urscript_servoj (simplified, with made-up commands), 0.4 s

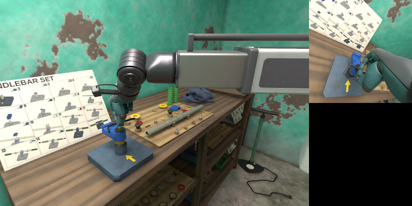R joints -54 89 123 -34 -73 68, 515 490 157, 0 0 -100, 99 -14 0, 0, tips 18 39 105, 20 52 102, 7 32 73, -8 29 67, -17 31 59. Torso joints 687. Base. Camera 16 683 433, 78 -52 -36, -55 -84 2
servoj([-0.9434, 1.5557, 0.123, -0.5874, -1.2699, 1.1839])
rq_move(255)
set_thumb([0.018, 0.039, 0.105])
set_index([0.020, 0.052, 0.102])
set_middle([0.007, 0.032, 0.073])
set_ring([-0.008, 0.029, 0.067])
set_little([-0.017, 0.031, 0.059])
set_torso([0.687])
set_base([0.000, 0.000, 0.0000])

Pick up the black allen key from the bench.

servoj([-0.8584, 1.4808, 0.067, -0.6007, -1.2131, 1.2204])
set_thumb([0.019, 0.045, 0.101])
set_index([0.021, 0.050, 0.101])
set_ring([-0.008, 0.029, 0.065])
set_little([-0.017, 0.031, 0.060])
set_base([0.000, 0.000, -0.0001])
